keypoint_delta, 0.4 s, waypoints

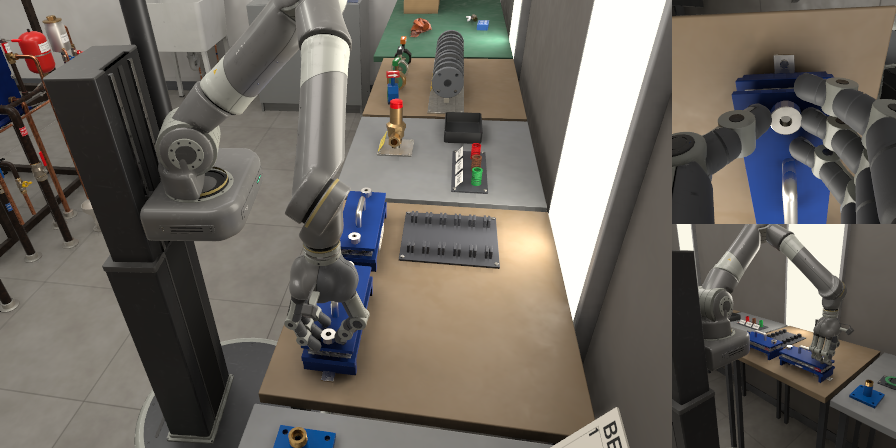R -50 703 663, 0 100 0, -96 0 28, 23, tips 0 -23 175, 30 16 176, 0 24 178, -30 17 177. Base. Camera 1647, -3 58 82, 100 5 0

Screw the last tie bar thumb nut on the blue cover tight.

R497499501502500491499500509t500498500i500502500m500502500r500502500 B500500500
